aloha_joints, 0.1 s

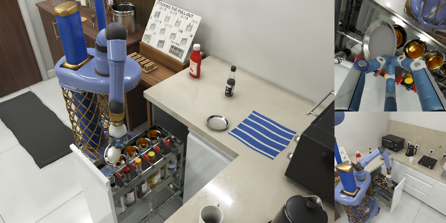R joints 40 52 -12 113 24 15 -139, 311 -327 370, -3 -6 -100, 36 93 -7, 0, tips 0 -10 146, 5 4 143, -6 4 144. Torso joints 579. Base. Camera 980 -1163 1480, -33 69 -65, 90 43 1
[0.695, 0.916, -0.212, 1.979, 0.416, 0.255, -2.425, 0.00, 0.000, -0.010, 0.146, 0.005, 0.004, 0.143, -0.006, 0.004, 0.144, 0.579, 0.000, 0.000, 0.000]

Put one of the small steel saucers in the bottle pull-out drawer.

[0.832, 0.989, -0.165, 1.915, 0.385, 0.228, -2.495, 0.00, 0.000, 0.002, 0.140, -0.004, -0.002, 0.137, 0.005, -0.003, 0.136, 0.579, 0.000, 0.000, 0.000]
